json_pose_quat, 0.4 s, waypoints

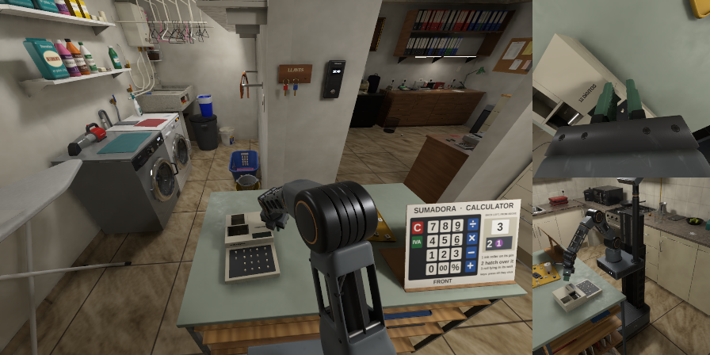R 537 74 106, 26 -15 -95, -52 -85 0, 18. Base. Camera 28 159 702, 82 -7 -57, -9 -100 0
{"arm": {"position": [0.537, 0.074, 0.106], "rotation": [0.040, 0.952, -0.266, 0.146], "gripper": 0.018}, "base": [0.000, 0.000, 0.000]}

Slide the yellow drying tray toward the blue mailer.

{"arm": {"position": [0.526, -0.056, 0.097], "rotation": [0.046, 0.876, -0.473, 0.081]}, "base": [0.000, 0.000, 0.001]}
